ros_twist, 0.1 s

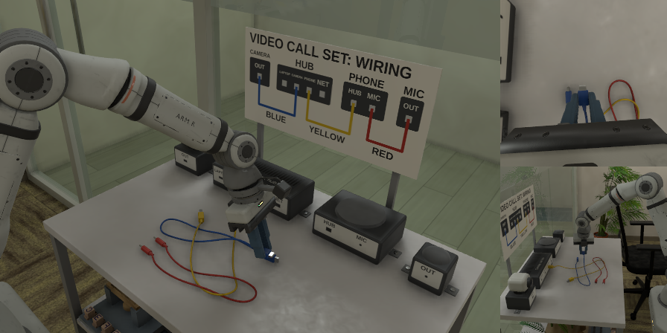R 538 -243 57, 7 -28 -96, -97 -22 0, 17. Base. Camera -12 -707 668, 64 58 -50, 68 -73 1

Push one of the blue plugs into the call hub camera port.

twist: {linear: {x: 0.216, y: 0.019, z: 0.036}, angular: {x: 0.02, y: -0.02, z: 1.09}}
gripper: {position: 0.008}
cmd_vel: {linear: {x: 0.000, y: 0.000}, angular: {z: 0.00}}
